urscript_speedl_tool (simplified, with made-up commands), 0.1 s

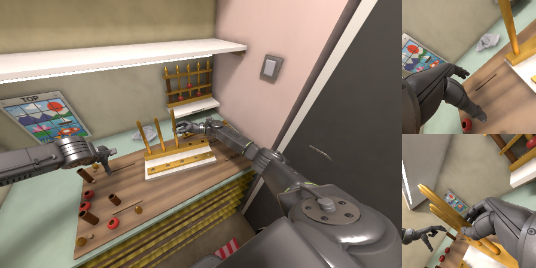R -121 418 488, -79 1 -61, -61 -1 79, 11, tips 13 27 104, 20 52 105, 5 51 105, -9 36 47, -19 35 42. L -368 447 321, 0 100 0, 46 0 -89, 81, tips 13 11 103, 20 -89 104, 5 -90 105, -8 -34 56, -18 -33 50. Base. Camera 592, 0 67 74, 100 0 0

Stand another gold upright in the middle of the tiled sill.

right: speedl(in_tool([-0.020, -0.002, 0.003, 0.00, 0.00, 0.00]), a=5)
right: rq_move(255)
right: set_thumb([0.000, 0.000, 0.000])
right: set_index([0.000, 0.000, 0.000])
right: set_middle([0.000, 0.000, 0.000])
right: set_ring([0.000, 0.000, 0.000])
right: set_little([0.000, 0.000, 0.000])
left: speedl(in_tool([0.000, 0.000, 0.000, 0.00, 0.00, 0.00]), a=5)
left: rq_move(0)
left: set_thumb([0.000, 0.000, 0.000])
left: set_index([0.000, 0.000, 0.000])
left: set_middle([0.000, 0.000, 0.000])
left: set_ring([0.000, 0.000, 0.000])
left: set_little([0.000, 0.000, 0.000])
set_base([0.000, 0.000, 0.00])
